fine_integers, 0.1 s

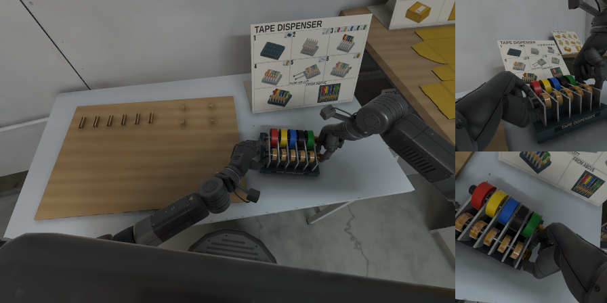R 419 -241 66, -42 12 -90, 91 4 -42, 10, tips 15 28 123, 16 64 124, 6 43 71, -10 40 63, -21 39 57. L 404 -67 65, 46 -63 -63, -82 -5 -56, 16, tips 15 -25 124, 15 -69 125, 6 -43 74, -10 -40 66, -21 -39 60. Base. Head 7 58. Camera 76 7 622, 50 7 -86, 12 -99 -1
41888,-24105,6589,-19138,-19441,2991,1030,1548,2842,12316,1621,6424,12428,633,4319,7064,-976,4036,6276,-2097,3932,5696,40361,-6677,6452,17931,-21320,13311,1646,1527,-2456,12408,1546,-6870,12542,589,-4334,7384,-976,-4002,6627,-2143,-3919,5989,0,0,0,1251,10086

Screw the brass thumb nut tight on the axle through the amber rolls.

41742,-24217,6463,-20071,-20674,1000,1973,1450,2291,12424,1456,7080,12534,632,4316,7383,-980,4043,6555,-2126,3931,5936,40622,-6710,6466,19092,-20283,9757,1804,1535,-2402,12419,1518,-6904,12548,566,-4337,7400,-981,-4039,6597,-2126,-3923,6018,4,-2,-1,1223,10084
